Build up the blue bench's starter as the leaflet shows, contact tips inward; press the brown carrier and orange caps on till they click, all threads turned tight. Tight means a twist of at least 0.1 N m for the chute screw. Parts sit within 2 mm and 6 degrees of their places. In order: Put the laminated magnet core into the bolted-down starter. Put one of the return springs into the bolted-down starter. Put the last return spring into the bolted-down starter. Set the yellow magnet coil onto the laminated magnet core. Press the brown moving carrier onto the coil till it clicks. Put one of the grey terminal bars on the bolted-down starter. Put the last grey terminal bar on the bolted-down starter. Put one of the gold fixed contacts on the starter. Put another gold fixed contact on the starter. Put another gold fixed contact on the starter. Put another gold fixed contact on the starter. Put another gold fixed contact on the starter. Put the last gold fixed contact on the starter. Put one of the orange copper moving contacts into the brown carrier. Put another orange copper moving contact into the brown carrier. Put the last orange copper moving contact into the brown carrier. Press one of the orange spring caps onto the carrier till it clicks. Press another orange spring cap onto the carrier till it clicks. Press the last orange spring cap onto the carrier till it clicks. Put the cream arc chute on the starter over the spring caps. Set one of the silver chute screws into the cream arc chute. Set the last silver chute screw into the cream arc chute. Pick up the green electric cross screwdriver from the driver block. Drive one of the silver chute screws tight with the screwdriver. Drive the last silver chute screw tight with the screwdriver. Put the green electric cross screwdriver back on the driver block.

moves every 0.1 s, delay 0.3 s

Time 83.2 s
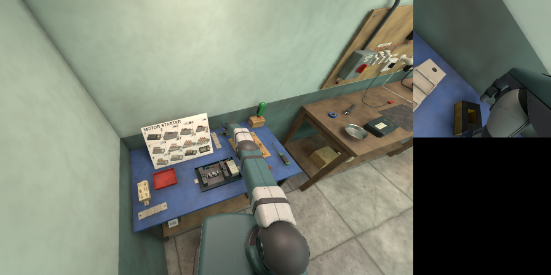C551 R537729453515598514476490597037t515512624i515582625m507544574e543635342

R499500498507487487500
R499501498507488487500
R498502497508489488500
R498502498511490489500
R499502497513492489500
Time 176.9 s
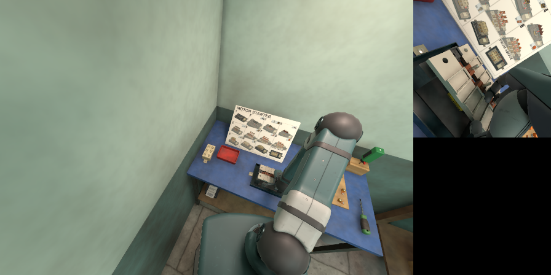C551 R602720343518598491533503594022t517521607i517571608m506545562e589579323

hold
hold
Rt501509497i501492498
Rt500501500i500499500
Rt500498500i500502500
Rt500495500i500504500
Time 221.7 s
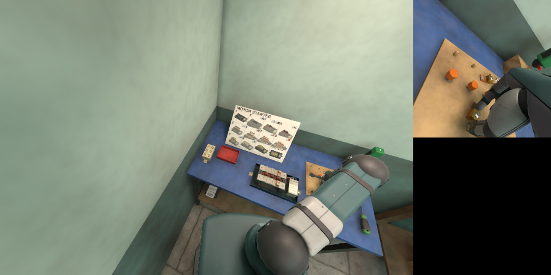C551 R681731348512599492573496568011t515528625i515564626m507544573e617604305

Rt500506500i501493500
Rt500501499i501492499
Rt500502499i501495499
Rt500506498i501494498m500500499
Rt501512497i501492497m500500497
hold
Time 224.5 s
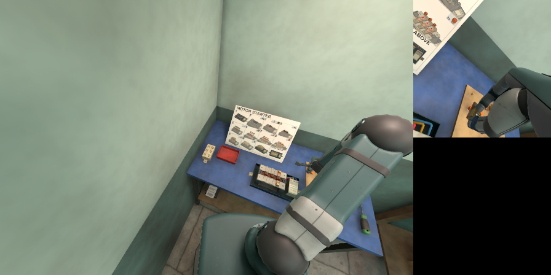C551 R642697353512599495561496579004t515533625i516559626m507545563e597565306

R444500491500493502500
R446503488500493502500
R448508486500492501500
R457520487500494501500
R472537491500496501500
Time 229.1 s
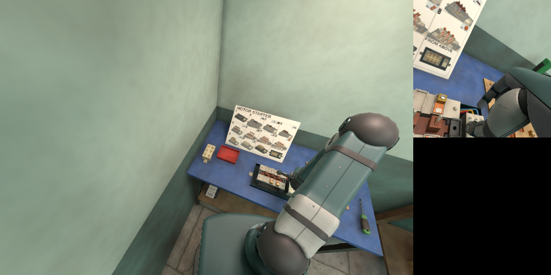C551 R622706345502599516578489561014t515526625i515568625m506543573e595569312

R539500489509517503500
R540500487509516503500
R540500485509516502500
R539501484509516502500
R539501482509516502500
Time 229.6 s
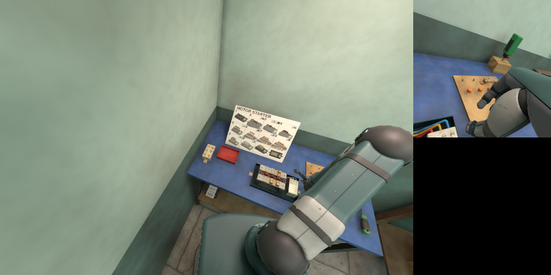C551 R640706342502595530593487535014t515526625i515568625m507543574e604573305

R540501480510516502500
R540500478510516502500
R539500476510516502500
R539501474510516501500
R539503473510516501500
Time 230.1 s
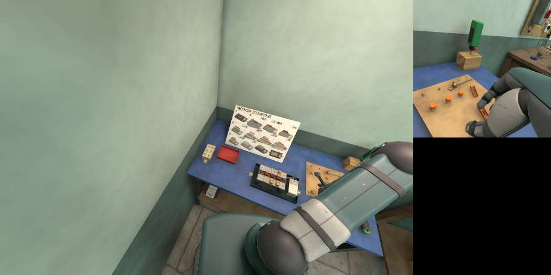C551 R664706334510588547599489500014t515526625i515568625m507543574e612578297

R537512472510515501500
R534522472510514500500
R525536478507510499500
R515546486504506499500
R506534492502503500500
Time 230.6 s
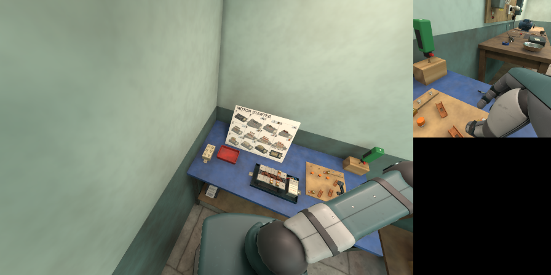C551 R683708322521579557596494472014t515526625i515568625m507543574e620586288

R501514496
hold
hold
R508509509500498500500
R514517518
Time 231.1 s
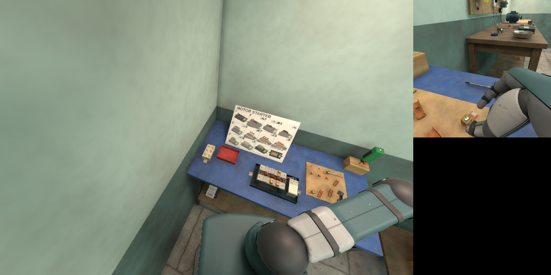C551 R691724316528574561592497461014t515526625i515568625m507543574e626603285

R510518513500498500500
R503513504
R499507500
hold
R500501500
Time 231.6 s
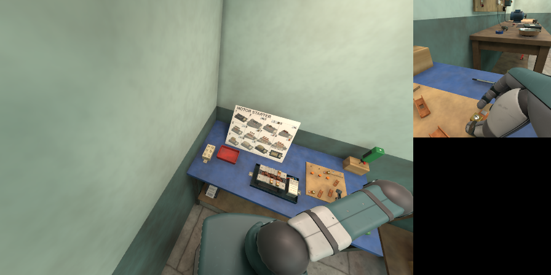C551 R695730320527575561593497463014t515526625i515568625m507543574e626610287

hold
Rt500506500i500495500
hold
Rt500506500i500495500
Rt500506500i500495500
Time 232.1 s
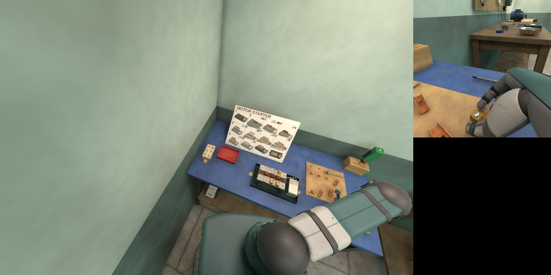C551 R695731321527574561593496464014t515526625i515567625m507543574e626612287

Rt500506499i500495500
Rt500502499i500498500
Rt501503499i501497499m500500499
Rm500500498
Rm500500497
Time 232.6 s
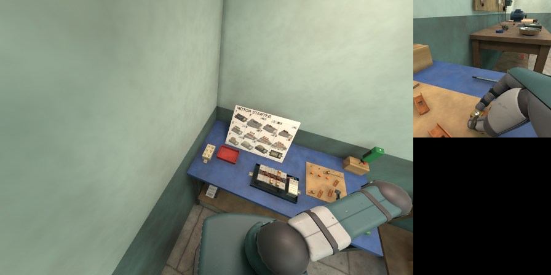C551 R695731321527574561593496463004t515533625i515562626m507544574e626612287

hold
hold
R501499501493496502500
R502498501487491504500
R502498502485489504500
R501498502485489504500
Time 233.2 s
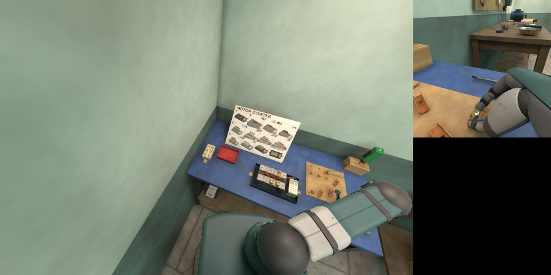C551 R695731321527575561593497464004t515533625i516561626m507544571e626612287

R501498502486488503500
R501498503486488503500
R501499503487487502500
R501499503487487501500
R501499502487486500500
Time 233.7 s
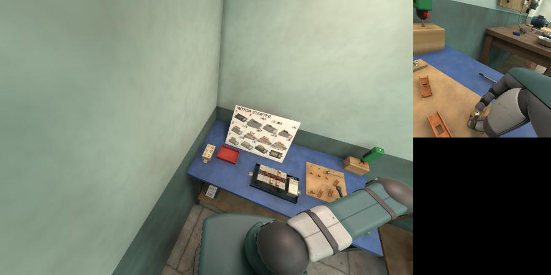C551 R695731321513588545598496481004t515533625i516561626m507544571e626607288

R501499502488486499500
R500499502488486499500
R500499503488486498500
R500500503489485497500
R500500502489485497500
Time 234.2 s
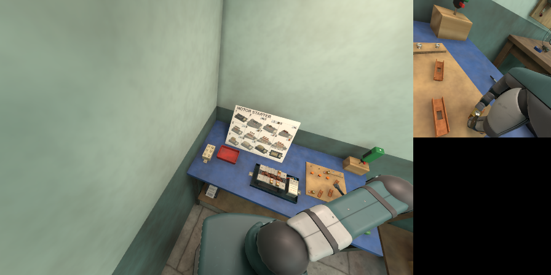C551 R695731321502598521599496510004t515533625i516561626m507544571e625605289

R499500502490486496500
R499500503490486496500
R499500502490485495500
R499500502490486495500
R499500501494492497500
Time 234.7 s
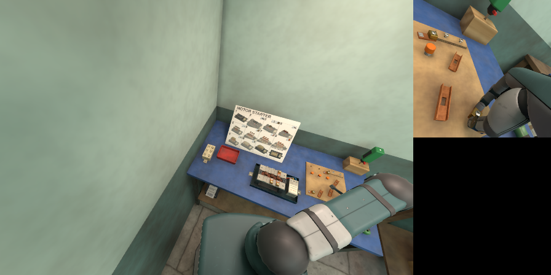C551 R695731322504600500593496538004t515534625i516561626m507544571e624605290

hold
R500500500500500500500
hold
Ri500498499m500500499
Rt500501500i500499500m500500499
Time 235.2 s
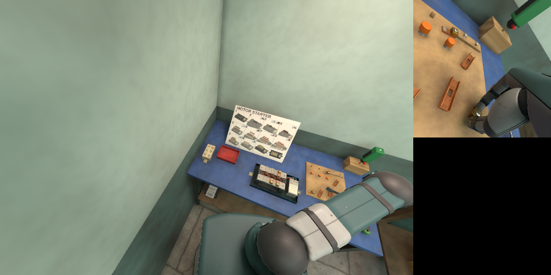C551 R695731322512599489583496555004t516534625i516561626m507544571e624605291

R500499500t500499500i500501500m500500501
Rt500497500i500503500m500500501
Rt500496500i500504500
hold
Rt500497500
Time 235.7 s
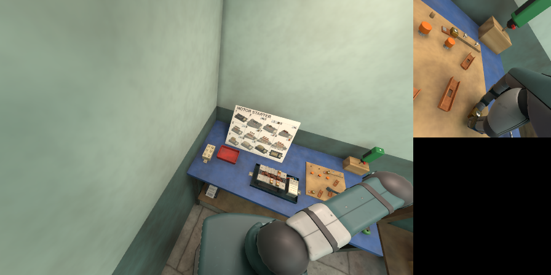C551 R695731322511599489584496555005t515533625i516562626m507544571e624605291

hold
hold
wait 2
R500499500
R500498500
R500499500503504501500m500500501
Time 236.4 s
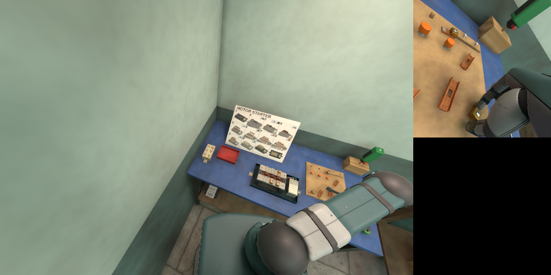C551 R695731322512599489584496555012t515528625i516565626m507544571e624605291

R501500499506508503500i499500500m500500502
R502501499507510504500t500501500
R502501499506509504500m500500502
R501501499504506502500
R501501500
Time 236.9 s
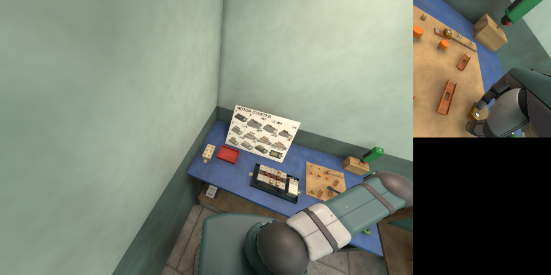C551 R696730322508599494588496548012t515528625i515565626m507544573e624604291

R500501500
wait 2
Rt500506500i501494500
hold
Rt500506500i501493500
Rt500501500i501493500
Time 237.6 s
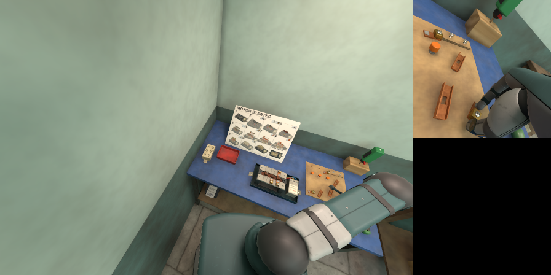C551 R696731322505600498591496541011t515529625i515565626m507544574e624605290

Rt500504499i500496499
Rt501508497i501493497m500500498
Rt501511497i501492497m500500497
Rt501511497i502491497m500500497
Rm500500497
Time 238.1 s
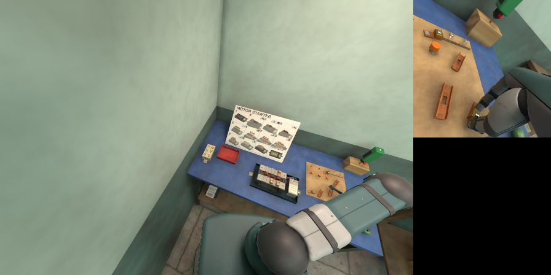C551 R696731322505600498591496541004t515533625i516559627m507544574e624605290

Rt500509497i501490497m500500497
Rm500500497
hold
R500497500t501510497m500500497
R500491500
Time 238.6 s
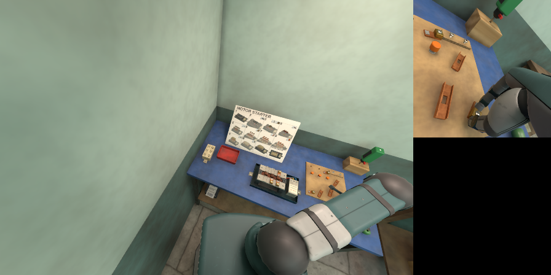C551 R696731322505600498591496541002t515535625i516560626m507544570e624605290

R500473500
R499456500m500500497
R498448502
R494449505500499501500
R484455512499497501500m500501498
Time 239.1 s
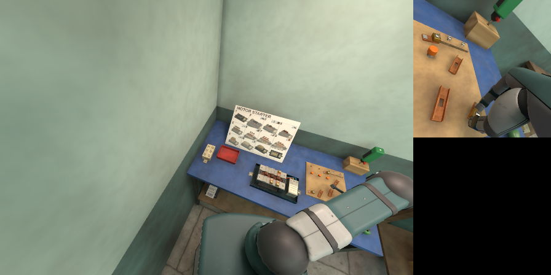C551 R696726322505600498591496541003t515534624i516560626m507544566e623600290

R474464519500495500500
R464477524500494500500
R458488527500493501500
R455496528500492501500
R454499527500492501500
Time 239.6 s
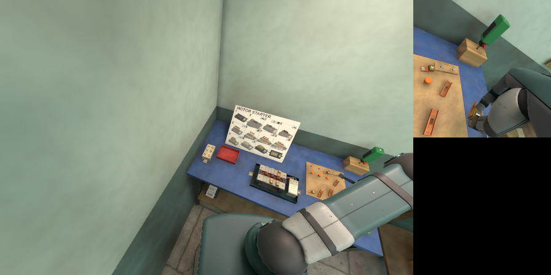C551 R689701327506600499589496545003t515534624i516560626m507545563e615577290

R452500524500492501500
R450500522500491500500
R449500520500491500500
R449500519500492501500
R448501516500492501500
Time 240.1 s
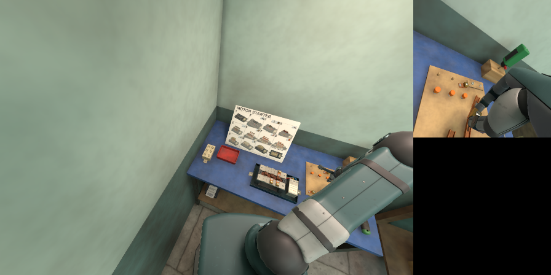C551 R665697340505600499582496557003t515534624i516560626m507545562e606568298

R447500513501491501500
R447500511501491501500
R447500508500491501500
R446500505500491501500
R446500503501490501500
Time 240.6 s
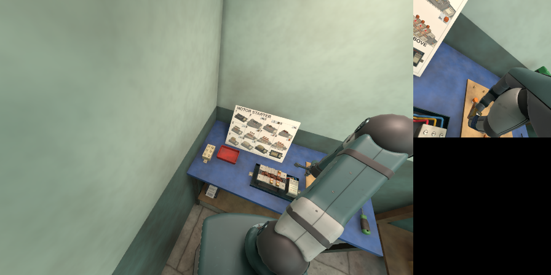C551 R638698349505600501571496570003t515534624i516560626m507545562e595563305

R446501500500490501500
R446501497500490501500
R448505494501491501500
R452513492501491501500
R465529494500493501500
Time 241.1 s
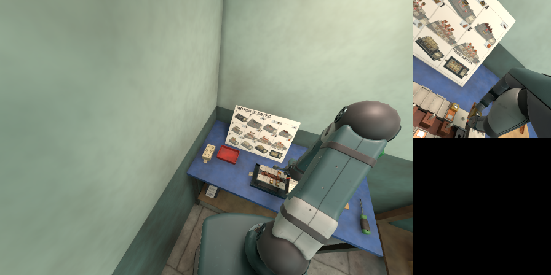C551 R609698350504600502557496582003t515534624i516560626m507545562e584559311

R479540497500496501500
R490528499
R497509500
hold
R499500500
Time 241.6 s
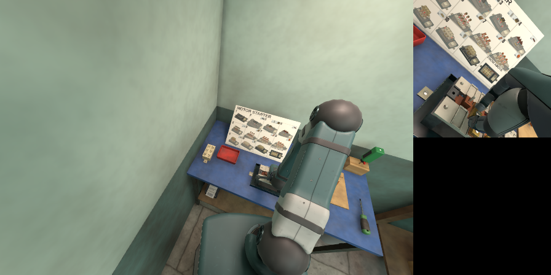C551 R588709347503600503546496589003t515534624i516560626m507545562e580569323

hold
R499505501500499500500
R499509500500498499500
R499508500
R500506501
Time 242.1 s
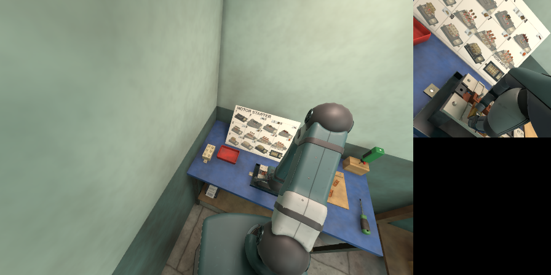C551 R587712347503600503545496589003t515534624i516560626m507545562e580572324

R500505501
R500504500
R500503499
Rt502509498
hold
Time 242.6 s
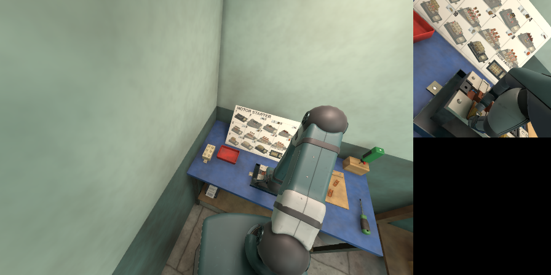C551 R587715347504600503544495590003t515534624i516560626m507545562e581576327

R500501500
Rt501507498i501493498
Rt500502499i500498499
R500500500t500499500i500501500
Rt500497500i500503500
Rt500495500i499505500
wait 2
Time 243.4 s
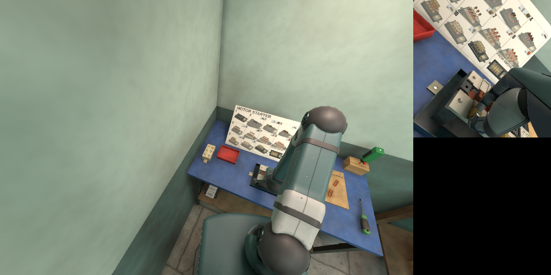C551 R587716347504600503544495590005t515533625i515561626m507545562e581577327

Ri499504500
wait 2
Ri499504501
hold
Ri499504501
R501497500500501500500t500497500i499508501m500500502
R507482501500503501500m500497504
R514468501501506502500t500498500i500503500m499500506
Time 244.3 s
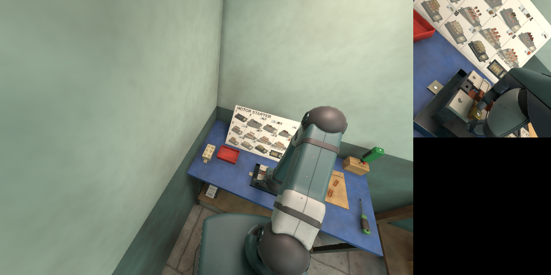C551 R587716347504600503544495590011t515529625i515564625m507545562e581577327

R524474500502511503500i501498500m499500506
R532490500503515505500m500500506
R537499501504516505500i500497500m500501504
R539501499504516504500m500500502
R540500495504516504500m500500502
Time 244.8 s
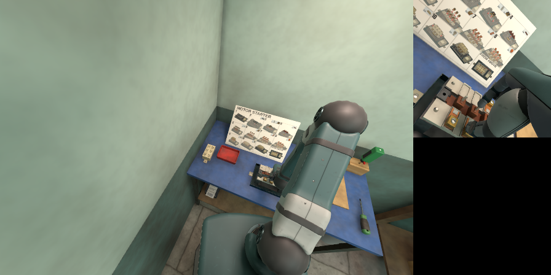C551 R595706348500600506555495583016t515526625i515570626m506544569e582567320

R540500493504517504500
R540500492504517504500m500500502
R540500490504516504500
R541500488505516503500
R541500487505517503500
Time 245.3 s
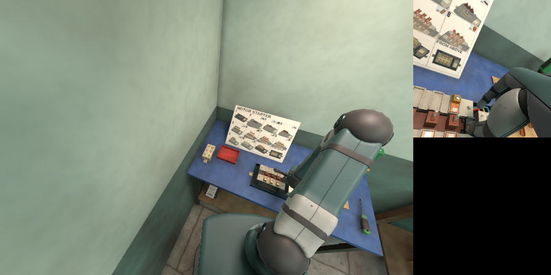C551 R615706347494599514579496562015t515526625i515568626m506544573e592568313

R541500485505517503500
R541500482505516503500
R540501480505516503500
R540503479505516503500
R538513479505515502500
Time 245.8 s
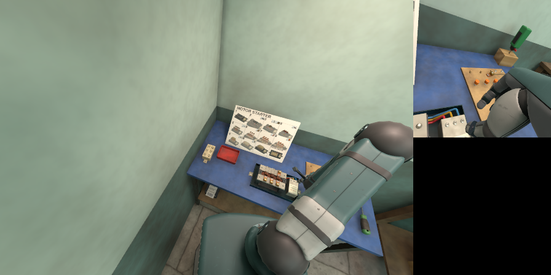C551 R635706342493597524593497537015t515526625i515568626m506544574e601570305

R533526479505514502500
R523538484503510501500
R513542490502505500500
R505528495
hold
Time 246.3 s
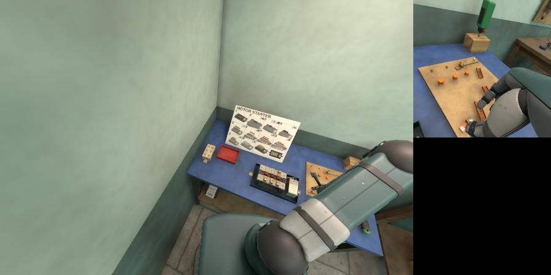C551 R656714331497593536600501506015t515526625i515568626m506544574e612578298

hold
R500500499
R501502501
R507509507
R512515512500499500500
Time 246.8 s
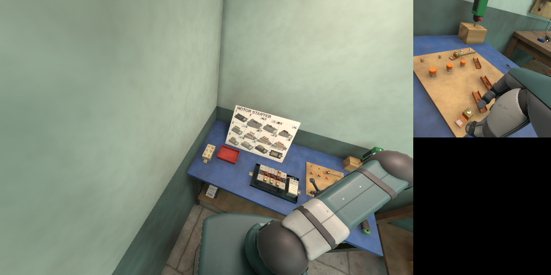C551 R658723330498593537600501504015t515526625i515568626m506544574e617589298

R509517509
R503514503
R500507500
hold
hold
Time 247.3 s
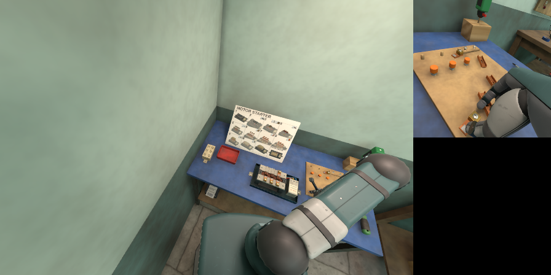C551 R662729333497593537600501505015t515526625i515568626m506544574e618595300

Rt500506500i500492500
hold
Rt500506499i501492499
Rt500506499i500496499
Rt500505500
Rt500502500i501495499m500500499
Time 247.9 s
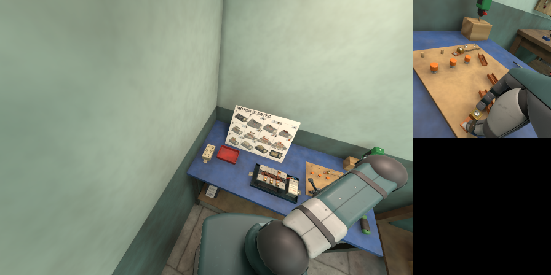C551 R662731333497593537600501505009t515529625i515562626m506544574e618597300

Rm500500498
Rt500501499m500500497
Rt500502499
hold
hold
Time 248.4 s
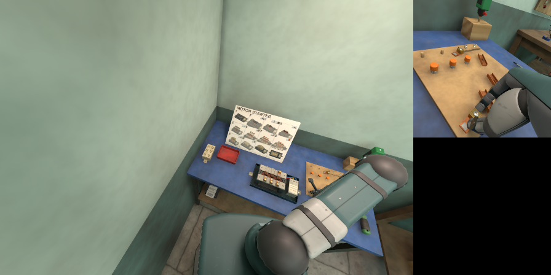C551 R662731333497593537600501505006t515531625i516560626m506544573e618597300

R500500501495494499500
R501500502490488499500
R501500502489487499500
R500500502489486498500
R499500502489486497500
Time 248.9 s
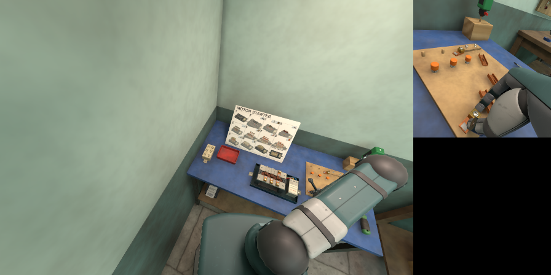C551 R662731333497594534600500508006t515531625i516559626m506544571e618597300

R499500502490486497500
R500500502490486496500
R500500502490485496500
R499500502491485496500
R499501502491485495500
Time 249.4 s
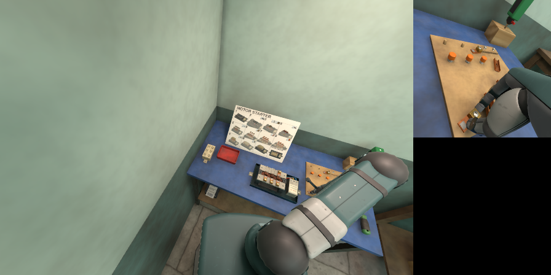C551 R662731333495599513594501534006t516531625i516559626m506544571e617595301

R499501502492485494500
R498501502492486494500
R498501502492486494500
R499501501493487493500
R499501501496492495500
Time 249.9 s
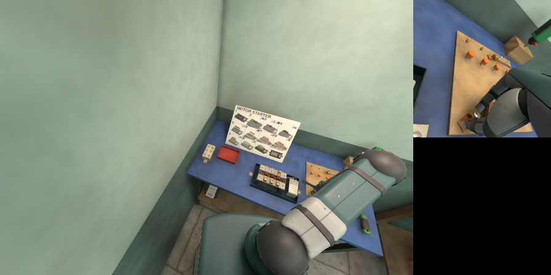C551 R662731334503600495581501559006t516531625i516559626m506544571e616594302

hold
hold
R500501500500500500500
Ri500498499m500500499
Rt500501500i500499500
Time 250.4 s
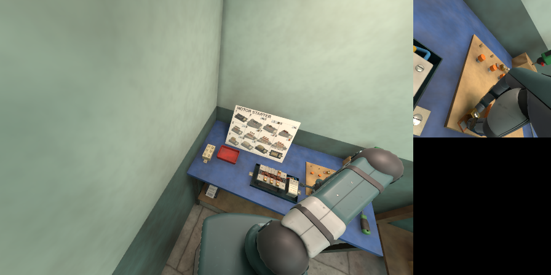C551 R662731334513598486569501573006t516531624i516559626m506544571e615594304

R500500500t500499500i500501500m500500501
Rt500496500i500503500m500500501
Rt500495500i500504500
hold
hold
Rt500501500i499503500
Rt500502500m500500502
Ri500501500
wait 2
